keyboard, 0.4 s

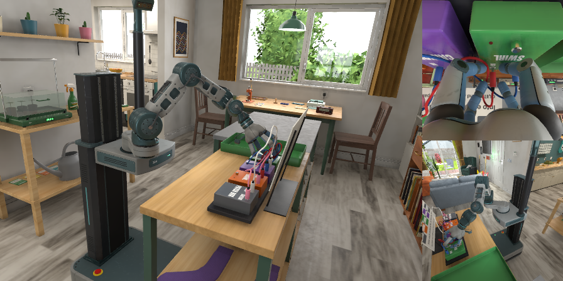R 294 420 1163, 64 70 -30, 75 -50 44, 41, tips 0 -30 157, 31 0 157, 0 30 156, -29 0 157. Base. Camera 517, 2 31 95, 100 -6 0

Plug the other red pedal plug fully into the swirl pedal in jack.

> d7 r22 s3 i2 j4
